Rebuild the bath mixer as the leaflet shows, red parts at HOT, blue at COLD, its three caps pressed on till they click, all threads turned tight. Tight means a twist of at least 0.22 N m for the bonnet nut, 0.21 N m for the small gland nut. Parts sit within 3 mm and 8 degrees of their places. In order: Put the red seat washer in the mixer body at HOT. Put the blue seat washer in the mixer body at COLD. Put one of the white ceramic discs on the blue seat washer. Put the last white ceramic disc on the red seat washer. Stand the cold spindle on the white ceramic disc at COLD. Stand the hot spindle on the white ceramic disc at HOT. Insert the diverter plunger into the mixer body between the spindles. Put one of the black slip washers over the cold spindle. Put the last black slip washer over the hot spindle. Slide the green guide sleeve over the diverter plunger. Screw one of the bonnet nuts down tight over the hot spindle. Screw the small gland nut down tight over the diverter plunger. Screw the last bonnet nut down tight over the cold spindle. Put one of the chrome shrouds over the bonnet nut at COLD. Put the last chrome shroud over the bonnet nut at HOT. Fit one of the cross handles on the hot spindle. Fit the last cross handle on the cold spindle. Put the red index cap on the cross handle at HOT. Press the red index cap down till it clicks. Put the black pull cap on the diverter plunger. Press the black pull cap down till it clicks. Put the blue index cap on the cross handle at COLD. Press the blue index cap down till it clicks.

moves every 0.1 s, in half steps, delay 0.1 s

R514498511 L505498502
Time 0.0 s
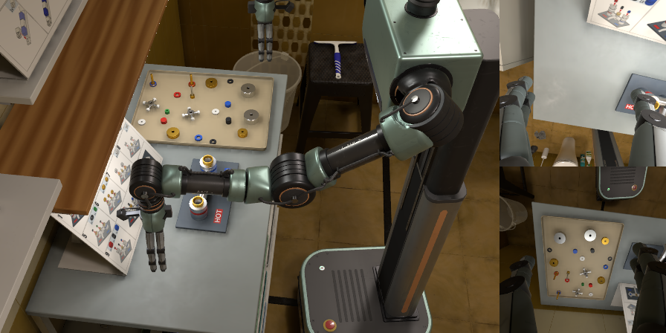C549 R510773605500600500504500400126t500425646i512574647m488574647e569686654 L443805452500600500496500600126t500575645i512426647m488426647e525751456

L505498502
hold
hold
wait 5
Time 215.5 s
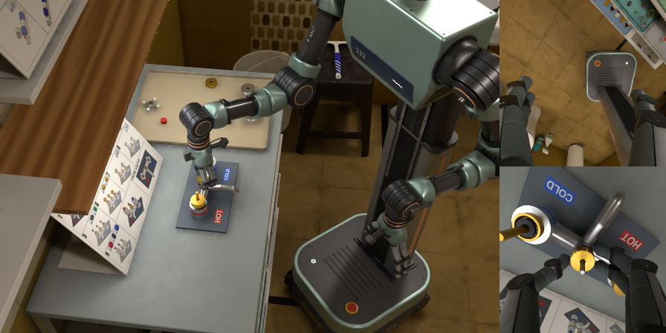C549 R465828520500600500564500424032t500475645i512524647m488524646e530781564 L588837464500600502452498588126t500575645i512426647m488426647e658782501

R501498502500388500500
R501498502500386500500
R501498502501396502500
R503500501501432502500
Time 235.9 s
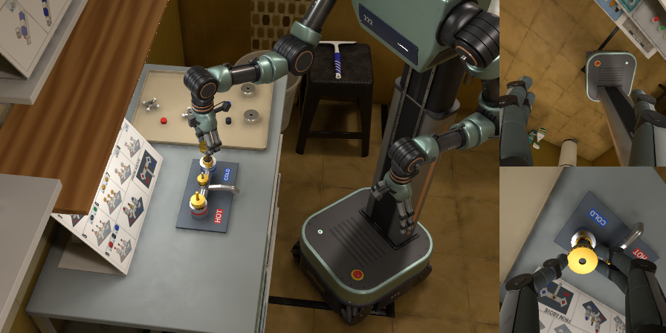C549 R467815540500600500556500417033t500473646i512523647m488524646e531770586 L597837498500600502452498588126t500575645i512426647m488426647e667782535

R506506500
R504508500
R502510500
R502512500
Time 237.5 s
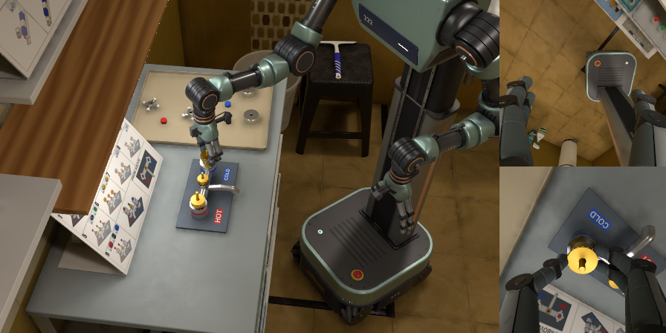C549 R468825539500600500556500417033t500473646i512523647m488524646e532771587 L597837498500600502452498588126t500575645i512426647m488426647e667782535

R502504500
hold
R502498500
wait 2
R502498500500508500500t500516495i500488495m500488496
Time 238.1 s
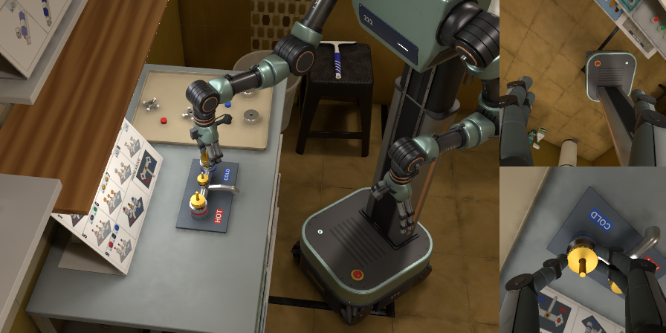C549 R468826539500600500556500417033t500473646i512523647m488524646e532771587 L597837498500600502452498588126t500575645i512426647m488426647e667782535

R500498500500524500500t500522493i500483494m500484495
R500498500500558500500t500522492
R500498500500590500500i500483494m500484495
R502498500500606500500
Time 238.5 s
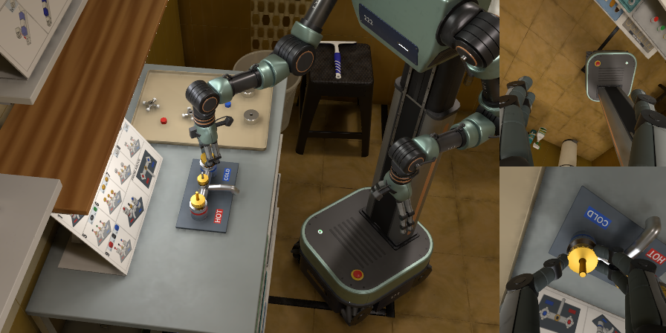C549 R468826539500600500528500404031t500474645i512522646m488523646e531771587 L597837498500600502452498588126t500575645i512426647m488426647e667782535

R502500500500608500500
R500500500500608500500
R500500500500606500500
R500500502500606500500
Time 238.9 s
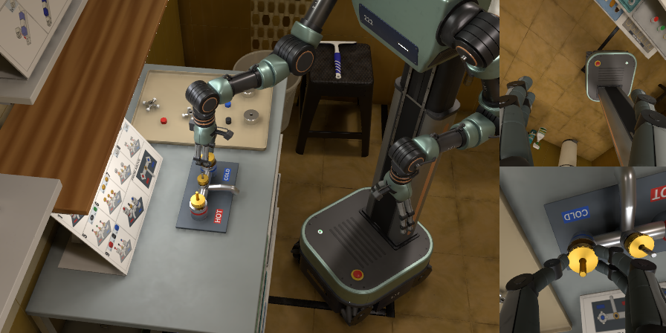C549 R468826539500600500451501413031t500474645i512522646m488523646e531771587 L597837498500600502452498588126t500575645i512426647m488426647e667782535

R502500502500608500500
R502500502500608502500
R502500502500608502500
R502500502500608500500
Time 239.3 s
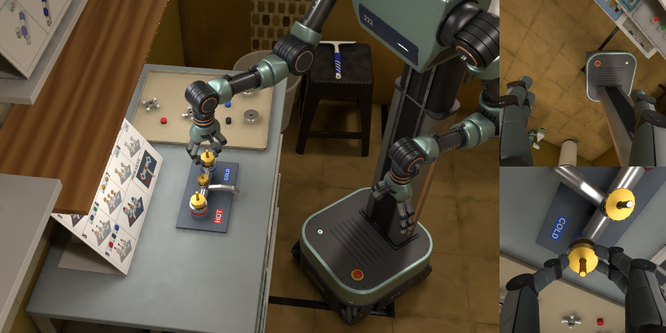C549 R468826539500600500407500464031t500475645i512522646m488523646e531771587 L597837498500600502452498588126t500575645i512426647m488426647e667782535

R502500502500608500500
R502500502500608500500
R504500502500608500500
R504500502500606500500
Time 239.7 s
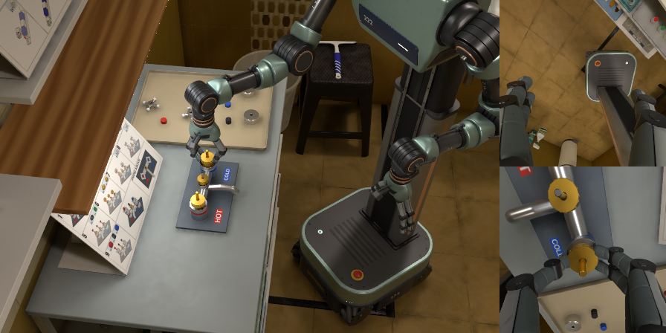C549 R467826539501600500414501552031t500475645i512522646m488523646e531771587 L597837498500600502452498588126t500575645i512426647m488426647e667782535

R504500502500606500500
R504500502500606500500
R504500502500608500500
R504500500500608500500
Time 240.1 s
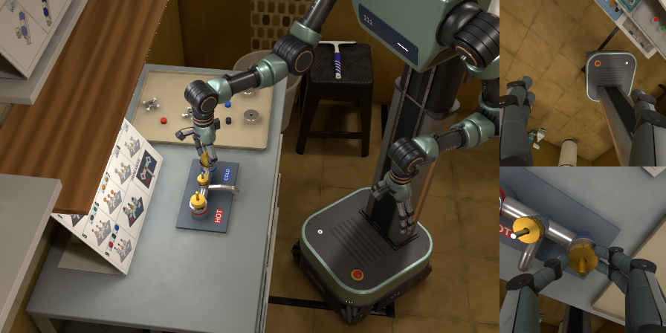C549 R467826539501600500467501594031t500475645i512522646m488523646e531771587 L597837498500600502452498588126t500575645i512426647m488426647e667782535

R504500500500608500500
R504500500500608500500
R504500500500600500500
R504500500500562500500
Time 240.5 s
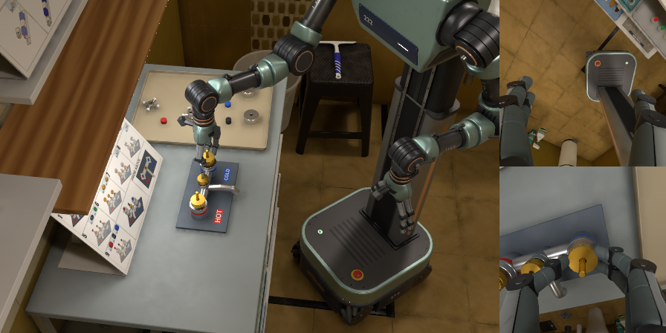C549 R467826540500600499545501589031t500475645i512522646m488523646e531771587 L597837498500600502452498588126t500575645i512426647m488426647e667782535

hold
hold
hold
Rt500510497i500491497m500491497
R504500498500496500500t500501500i500499500m500499500
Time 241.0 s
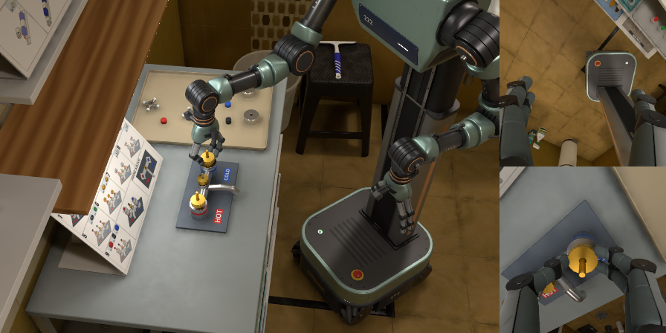C549 R467826540500600499568501573031t500474645i512522646m488523646e531771587 L597837498500600502452498588126t500575645i512426647m488426647e667782535

R504500498500486500500t500499500i500501500m500502500
R504500498500470500500t500498500i500503500m500503500
R502502500500436500500t500498500i500503500m500503500
R502502500500404500500t500498500
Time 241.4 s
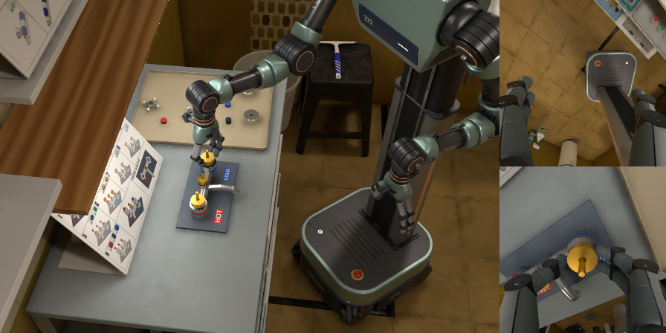C549 R468827539500600499555501584037t500471646i512525646m488525646e532771587 L597837498500600502452498588126t500575645i512426647m488426647e667782535

R500500500500386500500
R500498500500386500500t500500499i500502500m500502500
R502498502500384500500t500501500
R502498502500384500500
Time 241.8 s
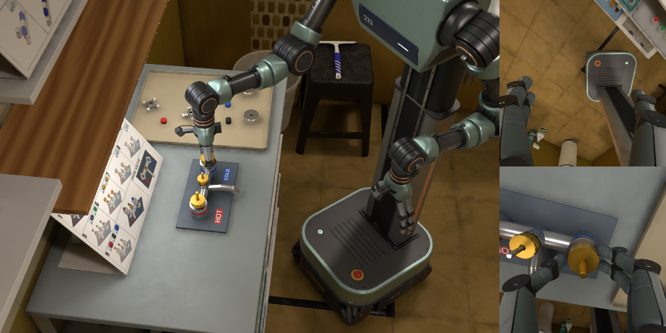C549 R468827539501600500465501594040t500470645i512527646m488528647e531771587 L597837498500600502452498588126t500575645i512426647m488426647e667782535

R502498500500382500500t500500501i500501500
R502498500500382502500t500499500i500501500
R502498500500384502500
R502498500500384500500
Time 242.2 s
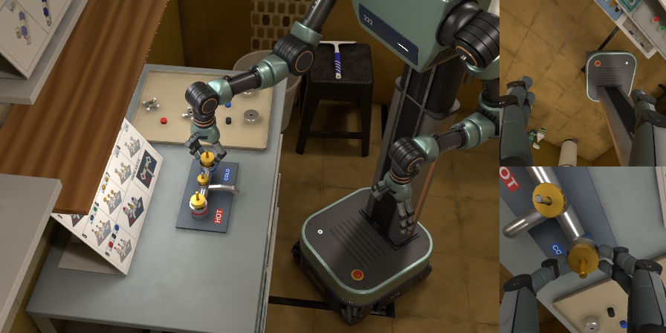C549 R468827539500600500406500534041t500470645i512528646m488528647e531771587 L597837498500600502452498588126t500575645i512426647m488426647e667782535

R502498500500384500500
R502498500500384500500
R502498500500382500500
R502498500500384500500
